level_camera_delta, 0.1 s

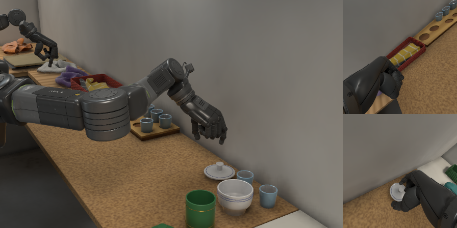R 108 504 1141, 9 98 19, 90 0 -44, 37, tips 15 11 125, 15 83 126, 7 44 74, -10 40 66, -22 39 59. L -505 450 1772, 4 99 -10, -94 0 -34, 0, tips 21 -44 81, 17 -48 125, 6 -43 74, -10 -40 66, -22 -39 60. Base. Camera 602, 0 35 94, 100 0 0

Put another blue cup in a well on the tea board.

R524502461500500500501t500500500i500500500m500500500r500500500l501500499 Lt500500500i500500500m500500500r500500500l500500500 B500500500
